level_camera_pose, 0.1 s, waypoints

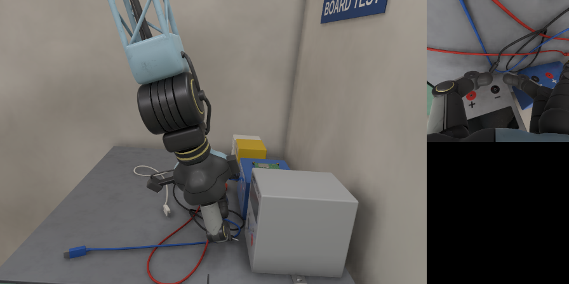R 47 337 571, 37 88 29, -1 -31 95, 18, tips 0 -22 157, 30 124 157, 0 20 160, -30 124 158. Camera 378, 2 29 96, 100 -7 0
R512584393537588529499469595018t500500500i500500500m500500500r500500500

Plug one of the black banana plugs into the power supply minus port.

R511585394535592516500483599018i500501499m500499500r500502498
